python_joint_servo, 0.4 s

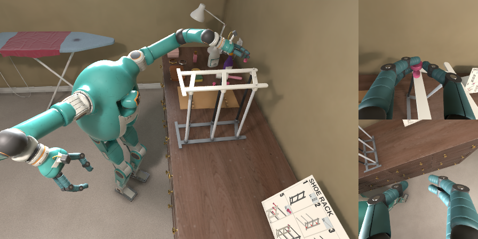R joints -28 99 78 85 117 -98 80, 362 -512 448, 49 30 -81, 35 -93 -13, 42, tips 0 -30 146, 12 29 146, -12 29 146. L joints 100 83 -56 97 -131 76 -22, 634 415 517, 87 34 -35, 41 -90 14, 9, tips 0 16 145, 12 -4 143, -12 -17 148. Torso joints 471. Base. Camera 777 -698 1105, -29 63 -72, 89 46 4
right.servo_j([-0.493, 1.725, 1.361, 1.492, 2.047, -1.702, 1.389])
right.gripper.move(0.042)
right.move_thumb(0.000, -0.030, 0.146)
right.move_index(0.012, 0.029, 0.146)
right.move_middle(-0.012, 0.029, 0.146)
left.servo_j([1.741, 1.453, -0.972, 1.691, -2.289, 1.322, -0.392])
left.gripper.move(0.009)
left.move_thumb(0.000, 0.016, 0.145)
left.move_index(0.012, -0.004, 0.143)
left.move_middle(-0.012, -0.017, 0.148)
torso.move(0.471)
base.move(0.000, 0.000, 0.000)

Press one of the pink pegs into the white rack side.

right.servo_j([-0.494, 1.725, 1.358, 1.492, 2.048, -1.700, 1.388])
left.servo_j([1.731, 1.297, -0.975, 1.551, -2.281, 1.095, -0.598])
left.gripper.move(0.000)
left.move_thumb(0.000, 0.010, 0.143)
left.move_index(0.012, -0.005, 0.144)
left.move_middle(-0.012, -0.009, 0.145)
